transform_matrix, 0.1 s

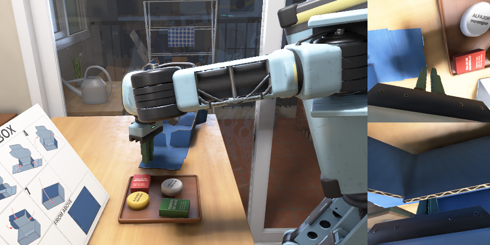R 591 -225 18, 48 12 -87, -24 97 0, 2. L 520 140 41, 1 2 -100, 10 99 2, 11. Base. Camera 87 892 496, 36 -86 -37, -93 -38 -1
right matrix: -0.844 -0.242 0.479 0.591 -0.210 0.970 0.120 -0.225 -0.494 0.000 -0.870 0.018; gripper: 0.002
left matrix: -0.995 0.099 0.007 0.520 0.100 0.995 0.023 0.140 -0.005 0.024 -1.000 0.041; gripper: 0.011
base: 0.000 0.000 0.000

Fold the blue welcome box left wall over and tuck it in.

right matrix: -0.852 -0.240 0.465 0.591 -0.212 0.971 0.113 -0.225 -0.479 -0.002 -0.878 0.008; gripper: 0.000
left matrix: -0.990 -0.144 -0.002 0.519 -0.144 0.989 0.023 0.158 -0.002 0.023 -1.000 0.035
